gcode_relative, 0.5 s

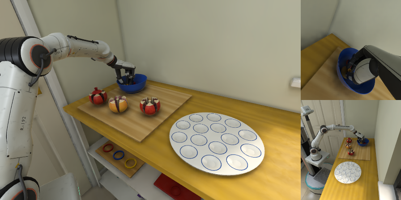R 607 550 61, 8 3 -100, 94 34 8, 9, tips 22 51 176, 34 81 177, 9 81 178, -14 60 79, -31 59 72. Base. Camera 282 -365 452, 41 77 -48, 86 -51 -9

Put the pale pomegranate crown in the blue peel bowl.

G91 G1 X-0.2 Y0.8 Z-1.2 A0.0 B0.0 C0.0 S21.6
M100 (thumb) -0.1 -9.0 0.3
M100 (index) 0.1 8.8 0.1
M100 (middle) 0.0 10.1 0.3
M100 (ring) 0.7 -1.0 2.1
M100 (little) -0.6 -1.0 2.0
